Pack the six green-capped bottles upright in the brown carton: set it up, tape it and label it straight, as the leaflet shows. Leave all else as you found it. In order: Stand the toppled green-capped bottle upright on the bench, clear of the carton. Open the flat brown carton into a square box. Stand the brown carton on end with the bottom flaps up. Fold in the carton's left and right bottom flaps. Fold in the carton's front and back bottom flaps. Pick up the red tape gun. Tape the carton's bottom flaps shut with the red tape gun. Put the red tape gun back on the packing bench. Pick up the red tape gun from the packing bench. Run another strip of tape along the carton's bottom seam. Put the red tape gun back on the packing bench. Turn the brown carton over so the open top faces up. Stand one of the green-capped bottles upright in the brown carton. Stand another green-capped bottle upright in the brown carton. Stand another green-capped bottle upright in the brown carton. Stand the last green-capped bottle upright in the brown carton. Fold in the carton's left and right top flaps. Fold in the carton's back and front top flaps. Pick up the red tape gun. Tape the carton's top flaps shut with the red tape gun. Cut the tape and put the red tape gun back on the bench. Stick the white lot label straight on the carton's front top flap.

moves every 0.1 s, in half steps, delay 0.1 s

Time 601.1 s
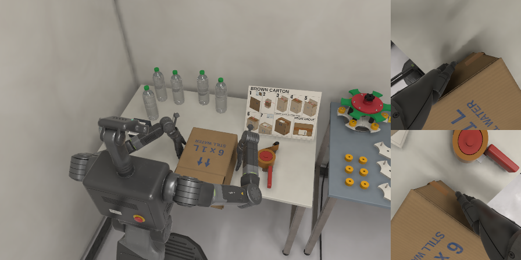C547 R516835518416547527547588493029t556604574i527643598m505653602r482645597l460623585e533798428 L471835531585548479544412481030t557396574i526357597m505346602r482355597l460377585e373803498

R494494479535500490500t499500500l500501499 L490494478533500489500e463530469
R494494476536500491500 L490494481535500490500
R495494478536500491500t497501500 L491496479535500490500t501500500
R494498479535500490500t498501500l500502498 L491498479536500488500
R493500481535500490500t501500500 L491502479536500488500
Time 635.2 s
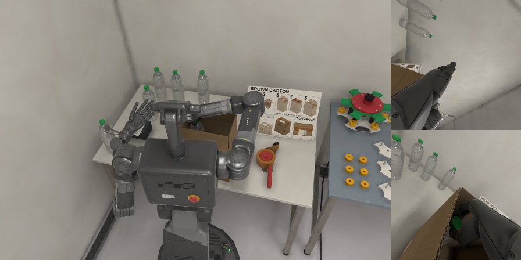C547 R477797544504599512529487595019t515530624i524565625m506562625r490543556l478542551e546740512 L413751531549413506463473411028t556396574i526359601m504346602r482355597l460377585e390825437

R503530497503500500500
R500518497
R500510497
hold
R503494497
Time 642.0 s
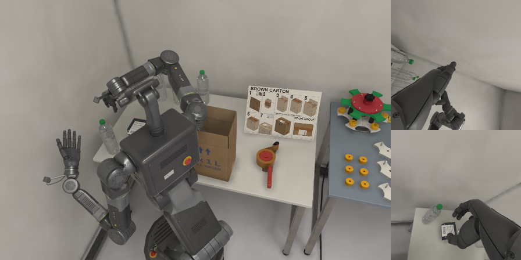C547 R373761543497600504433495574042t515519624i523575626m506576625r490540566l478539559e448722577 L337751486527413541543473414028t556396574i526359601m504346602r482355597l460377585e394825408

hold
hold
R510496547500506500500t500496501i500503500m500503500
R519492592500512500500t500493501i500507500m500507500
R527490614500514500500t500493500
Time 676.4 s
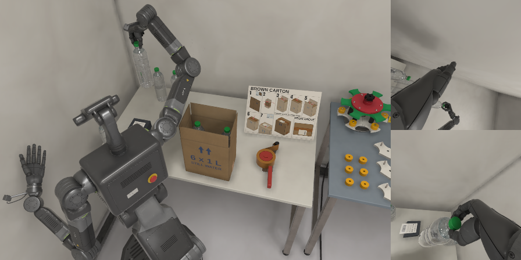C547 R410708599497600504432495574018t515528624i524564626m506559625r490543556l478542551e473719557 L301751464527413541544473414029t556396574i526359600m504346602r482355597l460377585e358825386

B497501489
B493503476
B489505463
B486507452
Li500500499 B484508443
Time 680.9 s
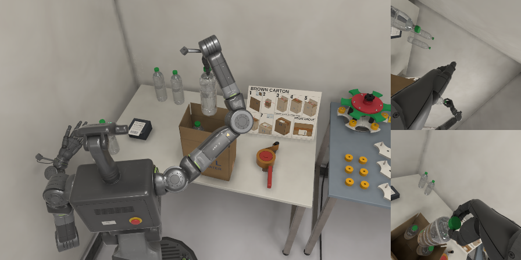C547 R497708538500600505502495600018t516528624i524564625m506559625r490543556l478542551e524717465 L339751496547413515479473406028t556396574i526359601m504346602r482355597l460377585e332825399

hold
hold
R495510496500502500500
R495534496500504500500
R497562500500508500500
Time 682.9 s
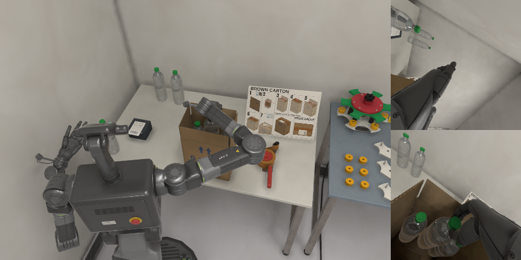C547 R498787541503600509532490594018t515529624i524563625m506559625r490543556l478542551e538744451 L339751496547413515479473406029t556396574i526359600m504346602r482355597l460377585e332825399

R497562497504500498500
R496550499
R497536500
R498528499t504519494
R498518499
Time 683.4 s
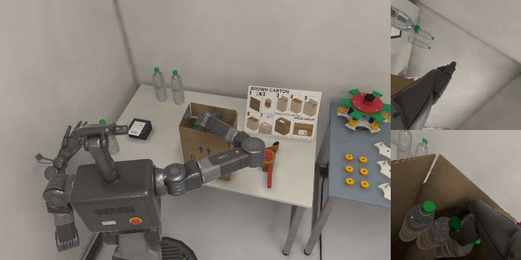C547 R498803540504599511532488594018t514529624i524563625m506559626r490543556l478542551e538748451 L339751496547413515479473406029t556396574i526359600m504346602r482355597l460377585e332825400

R497512500
R497502500
hold
hold
hold
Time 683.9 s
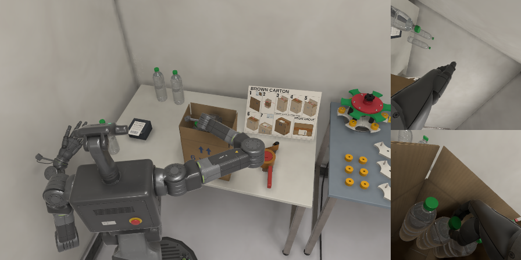C547 R498806540504599511532488594018t515529624i524564625m506559625r490543556l478542551e538749451 L339751496547413515479473406029t556396574i526359600m504346602r482355597l460377585e332825400

R499500502t502510498i499493498m500498499
Rt500499500i500499500m500499500
R498498499i500501500m500501500
Rt500499500i500502500m500502500
Rt500499500i500502500m500503500
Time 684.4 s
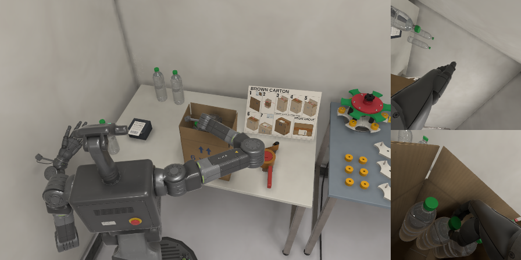C547 R498806540504599512532488594021t515527624i524565626m506560626r490543556l478542551e538749451 L339751495547413515479473406029t556396574i526359600m504346602r482355597l460377585e332825400

Rt500498500i500502500m500504500 Li500500499
Rt500492500i499508499m500514499r500498503l500499503
Rt500491500i499511499m500517499r500499503
Rt500494500i499508499m500520498r500498506l501498506 Li501496495
Ri500504500m499516499l500499503
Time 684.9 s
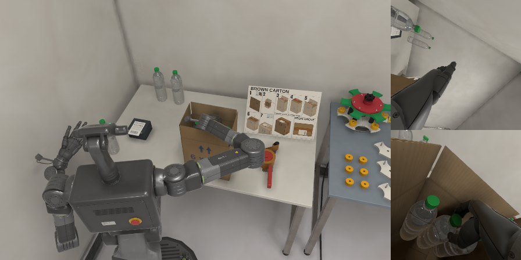C547 R498806540504599512532488594039t515519624i524576625m506570625r490542559l478541553e538749451 L338751495547413515479473406027t556396574i526361603m504346602r482355597l460377585e332825399

Rm499513499
Ri500498500r500500502l500500502
R500484506m500509500r500500502 Li500497496
R500460506i500496500
R500438506m500505501r500500502l500500502
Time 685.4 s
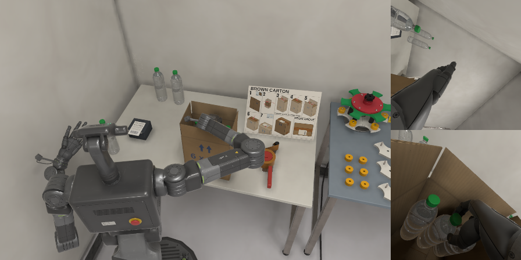C547 R498804540504599512532488594046t515518624i524578625m506580624r490541564l478539557e538749451 L338751495547413514479473406028t556396574i527360601m504346602r482355597l460377585e332825400

R499430502i499496500m500503501
R497420500497498500500m501501501
R497410497494496500500i500499500m501499501r500499501l501500501
R497402495493494502500m501498500
R495400493493494502500i501501500m500498500e496472505
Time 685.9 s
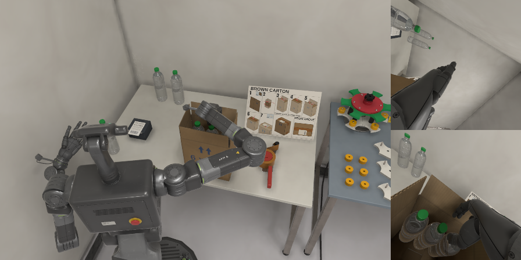C547 R498784539503599510530489595044t515518624i523574625m507581626r490540566l479539559e539745450 L338751495547413514479473406028t556396574i526360601m504346602r482355597l460377585e332825400

R494398492493494502500i500501500m500497500e494470510
R492396491493494502500m500496500e491466514
R495420490494496500500e494476510
R497458495e495490509
hold
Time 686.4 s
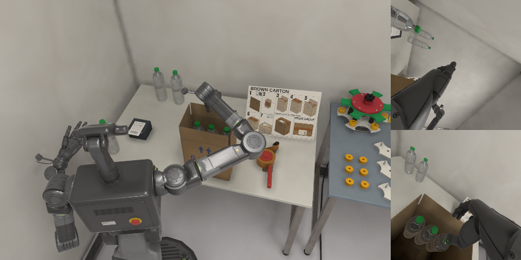C547 R497761537502600506526494596043t515518624i524575625m507576625r490540566l479539560e537738452 L338751495547413515479473406028t556396574i526360601m504346602r482355597l460377585e332825400

hold
hold
hold
hold
R499500504
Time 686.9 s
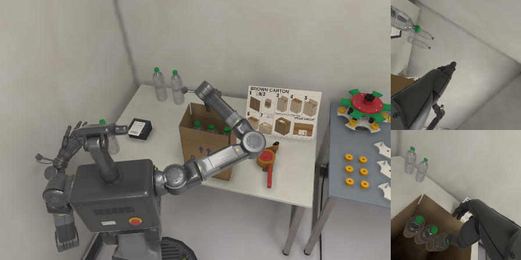C547 R497761537502600505526494596043t515518624i524575625m507576625r490540566l479539560e537738452 L339751495547413515479473406028t556396574i526359601m504346602r482355597l460377585e332825399

hold
hold
hold
hold
B503498506
B508494516
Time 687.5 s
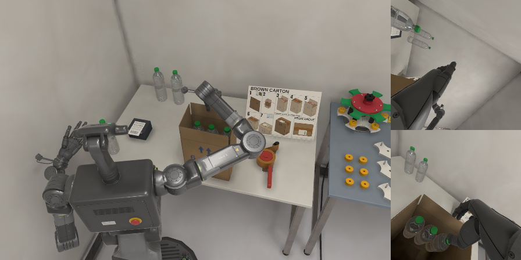C547 R497761537502600505526494596043t515518624i524575625m507576625r490540566l479539560e537738452 L338751495547413515479473406028t556396574i526359601m504346602r482355597l460377585e332825399

B514488529
R502504510 B520484541
B526480552
B530477560
B534474567
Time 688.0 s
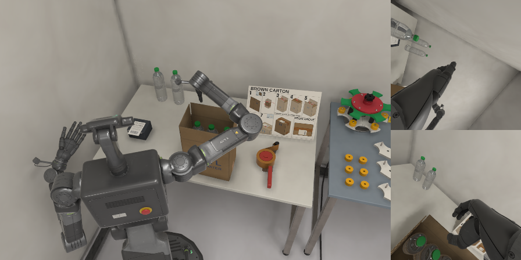C547 R485761560501600506512494599043t515518624i524575625m507576625r490540566l479539560e537738477 L334751495545413521493473404028t556396574i526359601m504346602r482355597l460377585e340825400

B537473573
B538472576
B538472577
B538472575
B537473572
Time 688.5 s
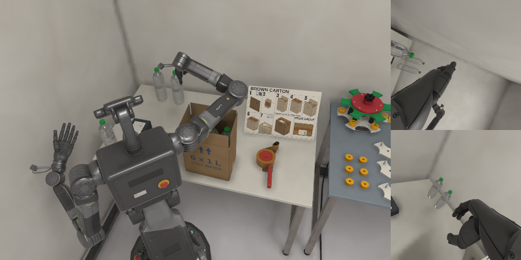C547 R454761598499600506484494599043t515518624i524575625m507576625r490540566l479539560e527738531 L327751494537413533520473406028t556396574i526359601m504346602r482355597l460377585e358825404

B533475566
B529478559
B524481550
R498496493500500500500 B519485539
B514489528
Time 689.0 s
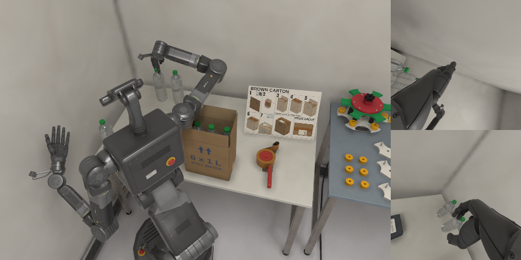C547 R421761622498600505463495593043t515518624i524575625m507576625r490540566l479539560e506738575 L320751492529413540540473413028t556396574i526359600m504346602r482355597l460377585e373825411

B507494515
hold
hold
hold
hold
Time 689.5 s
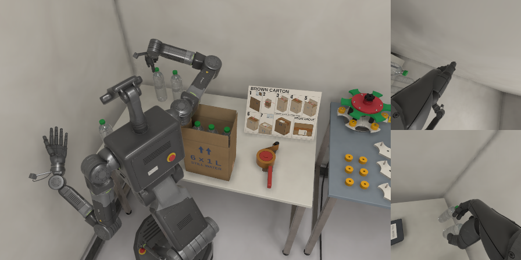C547 R415761624498600505459495591043t515518624i524575625m507576625r490540566l479539560e500738584 L319751491527413541544473414029t556396574i526359600m504346602r482355597l460377585e376825413

hold
hold
hold
hold
hold
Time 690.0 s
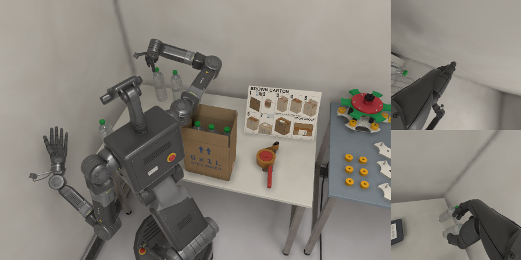C547 R415761624498600505459495591043t515518624i524575625m507576625r490540566l479539560e500738584 L320751491527413541544473414029t556396574i526359600m504346602r482355597l460377585e376825413

R516512537500506500500t500494500i500506500m500505500
R532526577500512500500t500493500i500507500m500506500
R544534594500514500500
R545536590500514500500
R547538587500516500500
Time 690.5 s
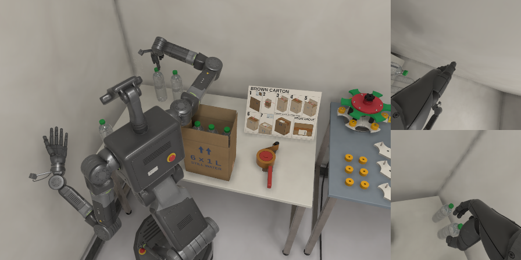C547 R422767639498600504467495594055t514512624i524582625m507582625r490540566l479539560e501740584 L320751491527413541544473414029t556396574i526359600m504346602r482355597l460377585e376825413

R550538584503516500500
R551538582503516500500
R554540582501516498500e490502502
R552540581500516500500
R549536575502516501500
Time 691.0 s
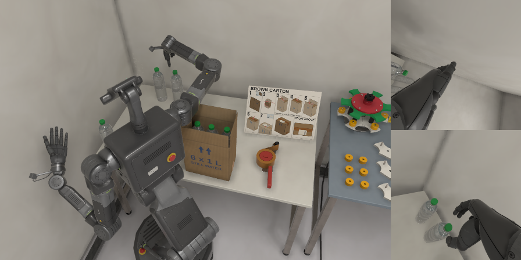C547 R436778662499600504480495598056t514511624i524582625m507582625r490540566l479539560e501743584 L320751491527413541544473414029t556396574i526359600m504346602r482355597l460377585e376825413

R529524546503510500500
hold
hold
hold
hold
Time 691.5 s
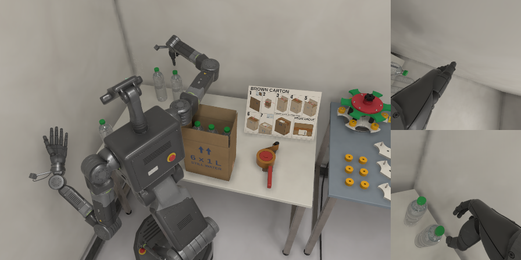C547 R442782670499600505486495599056t514511624i524582625m507582625r490540566l479539560e498743585 L319751491527413541544473414029t556396574i526359600m504346602r482355597l460377585e376825413

hold
R497544500
R497588500
R498600499498502499500
R497584497
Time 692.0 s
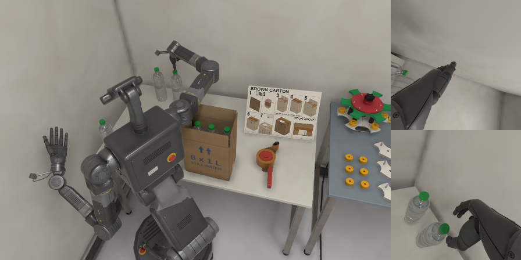C547 R442794671499600505486495599056t514511624i524582625m507582625r490540566l479539560e499746585 L320751491527413541544473414029t556396574i527359600m504346602r482355597l460377585e376825413

R497562497 Li500500499
R498546499
R498524499
Li500496495
hold
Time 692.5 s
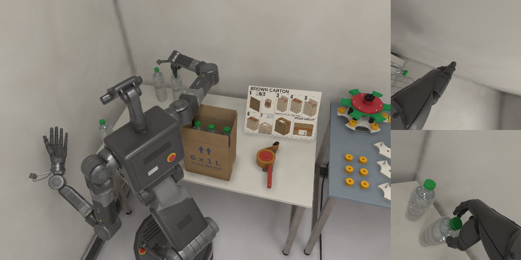C547 R441807670500600505487495599056t514511624i524582625m507582625r490540566l479539560e498750586 L319751491527413541544473414027t556396574i526361603m504346602r482355597l460377585e376825413

Rt501504500i500497500m500497500
R498498499t501506500i500495500m500495500
Ri500495500
Rt500504500i500495500m500495500
Rt500504500i500495500m500495500
Ri500495500m500495500
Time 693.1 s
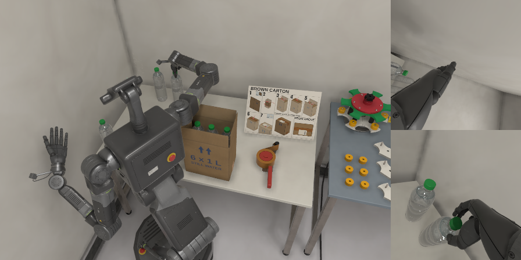C547 R441807670500600505487495599045t515517624i524577625m507577625r490540566l479539560e498750586 L320751491527413541544473414028t556396574i526360601m504346602r482355597l460377585e376825413

Rt500503500i500495500m500495500
Rt500503500i500495500m500495500
Rt500503500i500495500m500495500
Rt500504500i500495500m500495500
Ri500495500m500495500
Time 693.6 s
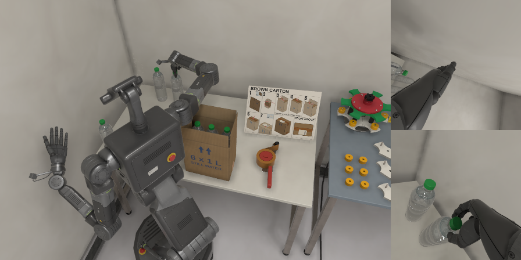C547 R441807670500600505487495599033t515521624i524569625m507569625r490540566l479539560e498750586 L320751491527413541544473414028t556396574i526360601m504346602r482355597l460377585e376825413

Rt500504500i500495500m500495500
Rt499504500i500497500m500495500
Rt499504500i500500499m500494500
Rt500504501i500501500m500499500
Rt500503499i500496499m499497498
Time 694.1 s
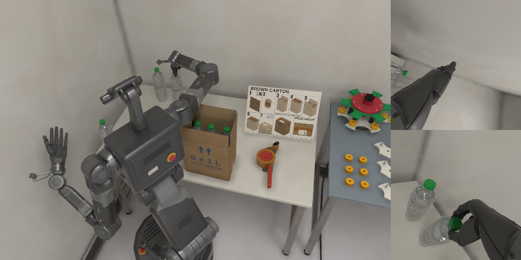C547 R441807671500600505487495599023t515526624i524565626m507563626r490540566l479539560e498750586 L320751491527413541544473414028t556396574i526359601m504346602r482355597l460377585e376825413

Rt501510497i499492498m499494496r500501498l500500498
Rt501510497i499491498m499492497r500500497
Rt501512497i499492498l501500497
Rt501513496i499492498m500493498r500500497
Rt501514496r500500497l501500498
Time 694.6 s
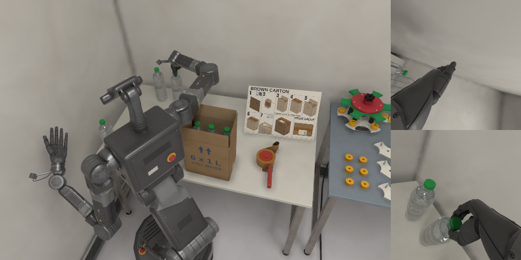C547 R441807671500600505487495599020t515528624i524563625m506561625r490540564l479539558e498750586 L320751491527413541544473414028t556396574i526359601m504346602r482355597l460377585e376825413

Ri498492498m500493497r500500497l500500498
Rt501515496r500500497l500500498
R498496499r500500497l500500498
R498486499i498491497l500501498
R497472497t502516495m500492497r500501498l500501498
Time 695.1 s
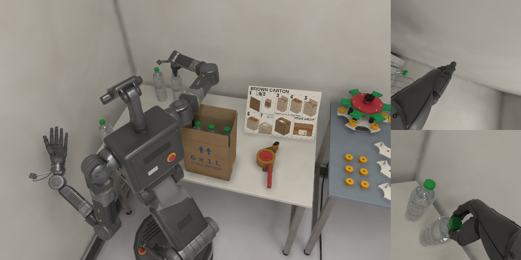C547 R441807671500600505487495599019t515528624i524563625m506561625r491540560l479540554e498750586 L320751491527413541544473414028t556396574i526359601m504346602r482355597l460377585e376825413

R497452497t502518495i498489497l500501498e503484500
R497430497t502520494m500492497r499501498e503480500
R497408497r499501499l500501499e504476498
R498398496t502519494i498488496r499501499l500501499
R498388496m500492496r500502499
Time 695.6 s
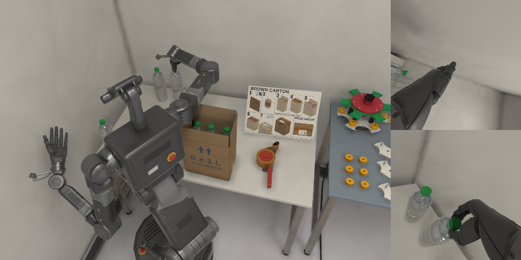C547 R441796671500600505487495599019t515528624i523564626m506560625r490541557l479541552e498747586 L319751491527413541544473414028t556396574i526359601m504346602r482355597l460377585e376825413

R498382496
R497374497
R498374499
R498374496e472458508
R498376496e468452507
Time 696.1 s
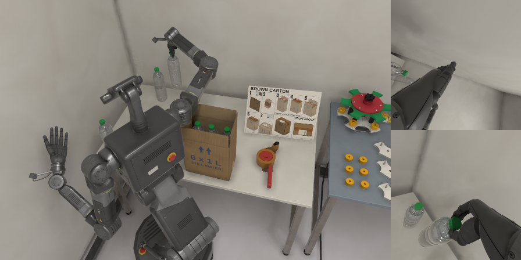C547 R441767671500600505487495599019t515528624i523564626m506560625r490543556l478542551e495740587 L319751491527413541544473414028t556396574i526359601m504346602r482355597l460377585e376825413

R498374496
R497378495500498500500
R493386486500496500500
R488392480500492500500
R483402470500488500500
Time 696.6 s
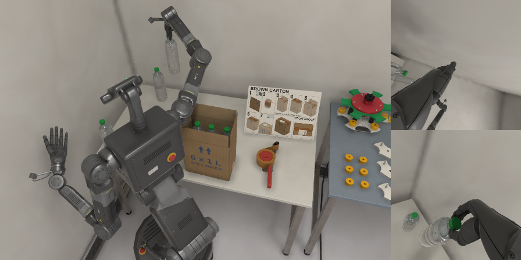C547 R441738670499600504486495599019t515528624i523564626m506560625r490543556l478542551e486728588 L319751491527413541544473414029t556396574i526359600m504346602r482355597l460377585e376825413

R477412459502484501500
R471424447502478501500e495466490
R466434435500472500500
R459446421500468500500t501519494m500493497
R456458413500464500500
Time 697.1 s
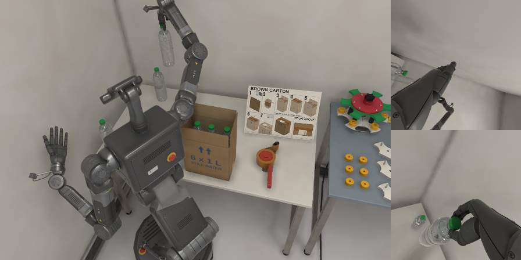C547 R435718659498600505469495595019t515528624i523564626m506560625r490543556l478542551e482719586 L319751491527413541544473414029t556396574i526359600m504346602r482355597l460377585e376825413

R454464406500462500500
R453466403500462500500
R457472409499466502500e510498495
R463476419497470500500e504494495
R469478432497474500500e501496496
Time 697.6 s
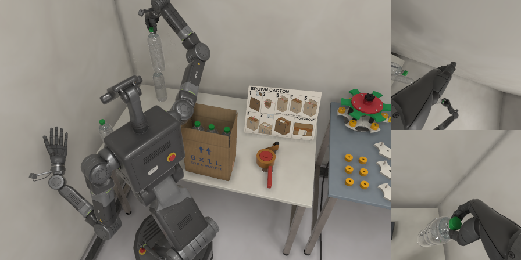C547 R423710636497600505440495580018t514529624i523564626m507560625r490543556l478542551e485719586 L319751491527413541544473414029t556396574i526359600m504346602r482355597l460377585e376825413

R474480444499478502500e500496497
R479486456499484502500
R486488467500490500500
R491490482500494500500
R496490492
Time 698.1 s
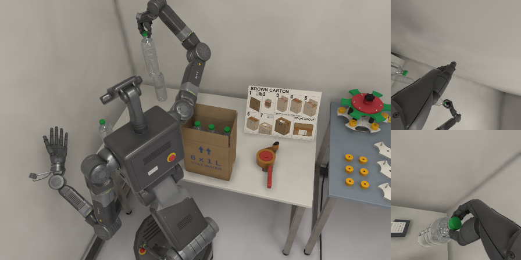C547 R417708623496600504427495568018t514528624i523564626m507560625r490543556l478542551e485718585 L319751491527413541544473414029t556396574i526359600m504346602r482355597l460377585e376825413

hold
hold
hold
hold
R500490494
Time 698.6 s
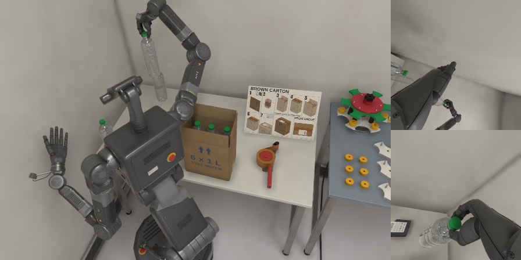C547 R417708622496600503426495567018t514528624i523564626m507560625r490543556l478542551e485718585 L319751491527413541544473414029t556396574i526359600m504346602r482355597l460377585e376825413

R498488493
hold
hold
hold
B498500500
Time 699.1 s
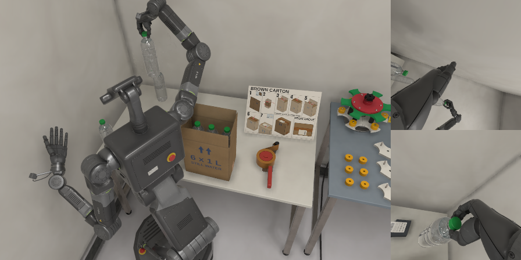C547 R417708622496600503426495567018t514529624i523564626m507560625r490543556l478542551e485718585 L319751491527413541544473414029t556396574i526359600m504346602r482355597l460377585e376825413

Rt503519494m499494497 B494500500
B487500500
Li500500499 B479499500
B471499500
B465499500
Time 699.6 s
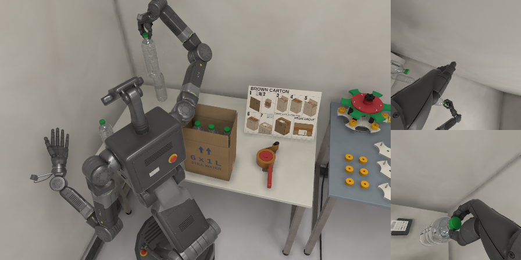C547 R419708619496600503426495567019t515528624i523564626m506560625r490543556l478542551e489718582 L322751488527413541543473414029t556396574i526359600m504346602r482355597l460377585e380825409

Li501496495 B460499500
B455499500
B449499500
B445499500
B442499500
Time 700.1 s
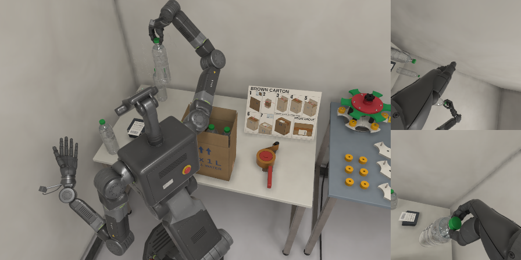C547 R436708603496600503426495567018t515529624i523564626m506560625r490543556l478542551e505718565 L339751472527413541543473414028t556396574i526360601m504346602r482355597l460377585e396825393

B439499500
B437498500
B436498500
B435499500
B435499500
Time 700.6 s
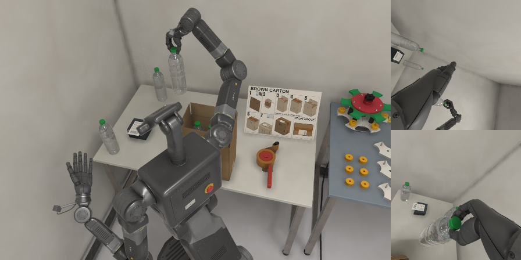C547 R460708578496600503426495567018t515529624i523564626m506560625r490543556l478542551e528718542 L362751448527413541544473414028t556396574i526360601m504346602r482355597l460377585e419825370

B437498500
B440498500
B442499500
B447499501
Ri499487495m500495498 B451499501
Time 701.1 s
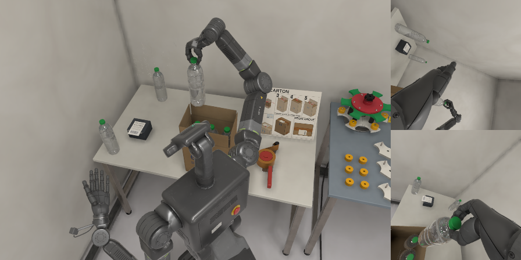C547 R484707554496600503426495567018t515529624i523564626m506560625r490543556l478542551e552718518 L387751423527413541544473414028t556396574i527360601m504346602r482355597l460377585e442825345

B455499500
B462499500
B468499500
B474500500
B480500500
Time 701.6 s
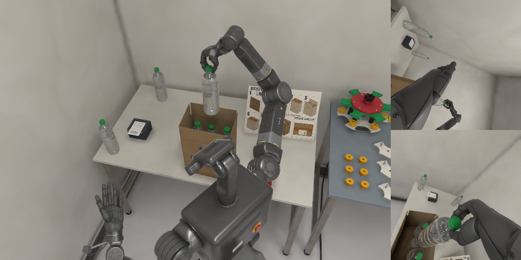C547 R500707537496600504426495567018t514529624i525564625m506560625r490543556l478542551e568718501 L403751406527413541544473414028t556396574i527359601m504346602r482355597l460377585e459825329

B488500500
B495500500
hold
hold
hold
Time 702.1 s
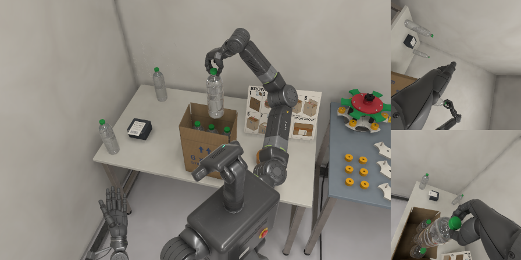C547 R504708533496600503426495567018t514529624i525564625m506560625r490543556l478542551e572718497 L406751403527413541544473414028t556396574i527359601m504346602r482355597l460377585e463825325

hold
hold
hold
hold
hold
